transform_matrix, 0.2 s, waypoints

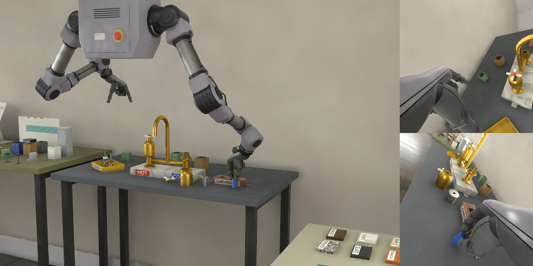R 303 -377 50, 2 3 -100, 56 83 4, 15, tips 15 30 124, 22 60 125, 5 60 125, -11 40 63, -27 37 57. L 414 304 358, 0 0 -100, -85 53 0, 71, tips 15 12 123, 26 -105 125, 5 -44 74, -11 -40 66, -27 -38 59. Base. Camera -1721 -1208 561, 89 44 -14, 44 -90 0
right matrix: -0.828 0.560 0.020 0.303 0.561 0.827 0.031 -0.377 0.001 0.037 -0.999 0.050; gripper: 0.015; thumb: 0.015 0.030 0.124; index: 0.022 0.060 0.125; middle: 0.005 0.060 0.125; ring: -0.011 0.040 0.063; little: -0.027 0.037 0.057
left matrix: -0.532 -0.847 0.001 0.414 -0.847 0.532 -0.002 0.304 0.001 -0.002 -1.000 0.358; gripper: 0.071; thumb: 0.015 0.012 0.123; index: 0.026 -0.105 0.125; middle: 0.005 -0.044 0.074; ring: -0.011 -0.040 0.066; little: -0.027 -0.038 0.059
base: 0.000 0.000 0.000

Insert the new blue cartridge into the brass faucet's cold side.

right matrix: -0.828 0.560 0.020 0.303 0.561 0.827 0.031 -0.377 0.001 0.037 -0.999 0.067; gripper: 0.000; thumb: 0.016 0.043 0.120; index: 0.022 0.055 0.123; middle: 0.005 0.053 0.123; ring: -0.011 0.040 0.061; little: -0.027 0.037 0.056
left thumb: 0.015 0.013 0.123; middle: 0.005 -0.043 0.074
